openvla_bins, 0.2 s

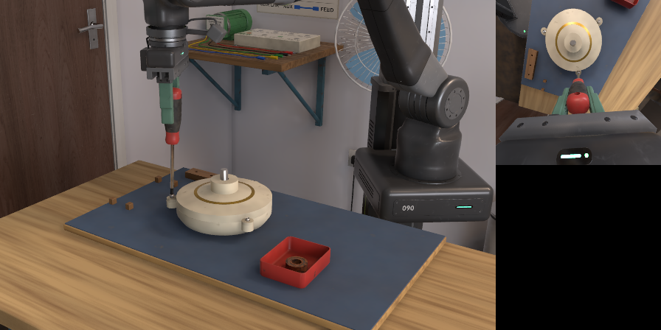R -136 -91 1104, -1 93 36, -13 36 -93, 31. Camera 529, 1 -93 -36

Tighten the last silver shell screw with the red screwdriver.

128 128 127 127 208 160 50
